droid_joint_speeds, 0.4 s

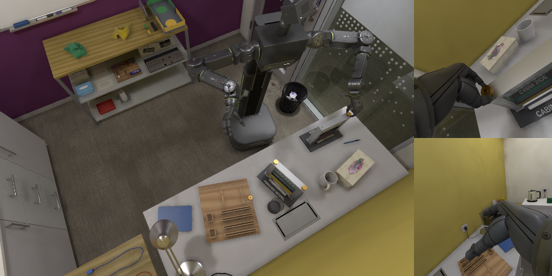R joints 90 85 -72 119 37 -60 118, 562 -402 1296, 80 28 -53, 47 -84 27, 81, tips 13 -10 103, 18 89 104, 3 90 105, -11 90 102, -24 88 86. L joints 37 83 -52 119 45 -58 62, 469 388 989, 0 0 -100, -96 -26 0, 11, tips 12 -23 104, 13 -55 105, 6 -38 53, -9 -36 47, -18 -33 44. Torso joints 803. Base. Camera 1046 -633 2291, -43 8 -90, 22 98 -2

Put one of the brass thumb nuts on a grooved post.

[0.00, -0.01, 0.00, -0.01, 0.00, 0.00, 0.00, 0.00, 0.000, 0.000, 0.000, 0.000, 0.000, 0.000, 0.000, 0.000, 0.000, 0.000, 0.000, 0.000, 0.000, 0.000, 0.000, 0.03, 0.00, 0.03, -0.52, 1.83, 0.44, -2.95, 1.00, 0.000, 0.000, 0.000, 0.000, 0.000, 0.000, 0.000, 0.000, 0.000, 0.000, 0.000, 0.000, 0.000, 0.000, 0.000, 0.000, 0.000, 0.000, 0.000]
